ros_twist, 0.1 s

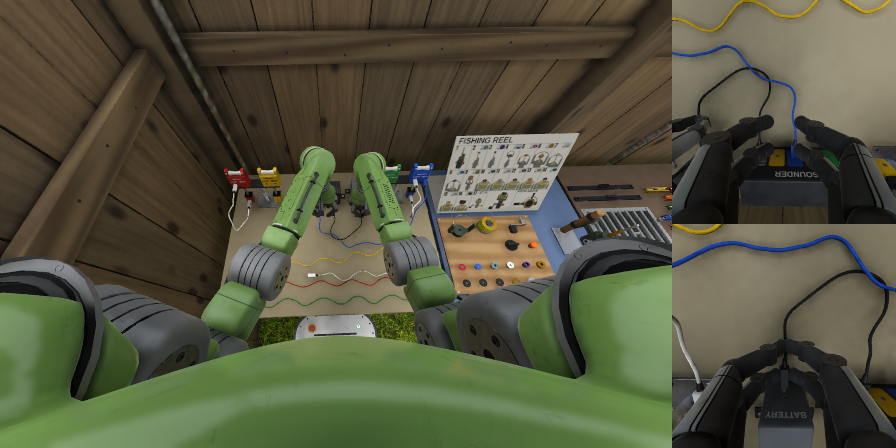R 535 -118 41, -2 0 -100, -4 100 0, 0, tips 18 -3 147, 18 6 148, -18 11 145, -18 -11 145. L 510 30 101, 1 -1 -100, 1 100 -1, 22, tips 18 19 147, 18 -19 146, -18 -19 147, -18 19 147. Base. Camera 96 -3 816, 44 -2 -90, -4 -100 0

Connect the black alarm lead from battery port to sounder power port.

right_twist: {linear: {x: 0.010, y: 0.002, z: 0.000}, angular: {x: 0.00, y: 0.00, z: 0.00}}
right_gripper: {position: 0.000}
right_thumb: {thumb_x: 0.000, thumb_y: 0.000, thumb_z: 0.000}
right_index: {index_x: 0.000, index_y: 0.000, index_z: 0.000}
right_middle: {middle_x: 0.000, middle_y: 0.000, middle_z: 0.000}
right_ring: {ring_x: 0.000, ring_y: 0.000, ring_z: 0.000}
left_twist: {linear: {x: 0.000, y: 0.000, z: 0.000}, angular: {x: 0.00, y: 0.00, z: 0.00}}
left_gripper: {position: 0.022}
left_thumb: {thumb_x: 0.000, thumb_y: 0.000, thumb_z: 0.000}
left_index: {index_x: 0.000, index_y: 0.000, index_z: 0.000}
left_middle: {middle_x: 0.000, middle_y: 0.000, middle_z: 0.000}
left_ring: {ring_x: 0.000, ring_y: 0.000, ring_z: 0.000}
cmd_vel: {linear: {x: 0.000, y: 0.000}, angular: {z: 0.00}}
